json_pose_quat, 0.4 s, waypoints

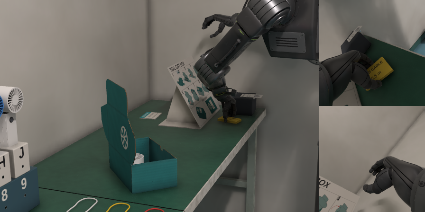R 553 -287 1157, 70 11 -70, 70 8 71, 36, tips 12 15 105, 18 63 105, 3 64 105, -10 64 102, -23 66 92. L 406 -209 816, 0 0 -100, -1 100 0, 45, tips 13 -10 104, 18 -67 105, 3 -67 105, -10 -67 102, -23 -63 92. Base. Camera -531 1601 1369, 56 -79 -24, -82 -58 -1
{"right": {"position": [0.553, -0.287, 1.157], "rotation": [0.244, 0.610, 0.693, 0.298], "gripper": 0.036, "thumb": [0.012, 0.015, 0.105], "index": [0.018, 0.063, 0.105], "middle": [0.003, 0.064, 0.105], "ring": [-0.010, 0.064, 0.102], "little": [-0.023, 0.066, 0.092]}, "left": {"position": [0.406, -0.209, 0.816], "rotation": [0.001, 0.005, -1.000, -0.001], "gripper": 0.045, "thumb": [0.013, -0.010, 0.104], "index": [0.018, -0.067, 0.105], "middle": [0.003, -0.067, 0.105], "ring": [-0.010, -0.067, 0.102], "little": [-0.023, -0.063, 0.092]}, "base": [0.000, 0.000, 0.000]}

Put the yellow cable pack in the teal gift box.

{"right": {"position": [0.552, -0.286, 1.157], "rotation": [0.245, 0.610, 0.693, 0.297], "thumb": [0.013, 0.014, 0.104], "little": [-0.023, 0.067, 0.092]}, "left": {"position": [0.399, -0.169, 0.861], "rotation": [0.001, 0.094, -0.996, -0.002], "gripper": 0.030, "thumb": [0.014, -0.024, 0.102], "index": [0.017, -0.057, 0.104], "middle": [0.003, -0.063, 0.104], "ring": [-0.010, -0.065, 0.101]}}
